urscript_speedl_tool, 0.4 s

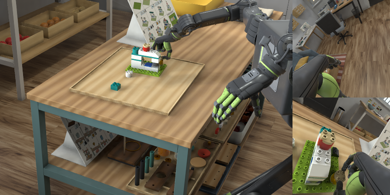R 104 866 1930, -8 99 -7, -74 -1 67, 15, tips 17 26 107, 17 67 108, 6 45 63, -10 43 56, -22 42 51. L 270 619 1040, 0 100 0, 98 0 19, 96, tips 15 12 123, 21 -106 124, 4 -106 125, -13 -107 122, -28 -104 102. Base. Camera 912, 2 49 87, 100 -4 0

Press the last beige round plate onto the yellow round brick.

speedl(in_tool([-0.001, 0.001, 0.010, 0.00, -0.02, -0.02]), a=5) # right
rq_move(255) # right
set_thumb([0.000, 0.000, 0.000]) # right
set_index([0.000, 0.000, 0.000]) # right
set_middle([0.000, 0.000, 0.000]) # right
set_ring([0.000, 0.000, 0.000]) # right
set_little([0.000, 0.000, 0.000]) # right
speedl(in_tool([0.000, 0.000, 0.000, 0.00, 0.00, 0.00]), a=5) # left
rq_move(0) # left
set_thumb([0.000, 0.000, 0.000]) # left
set_index([0.000, 0.000, 0.000]) # left
set_middle([0.000, 0.000, 0.000]) # left
set_ring([0.000, 0.000, 0.000]) # left
set_little([0.000, 0.000, 0.000]) # left
set_base([0.000, 0.000, 0.000])
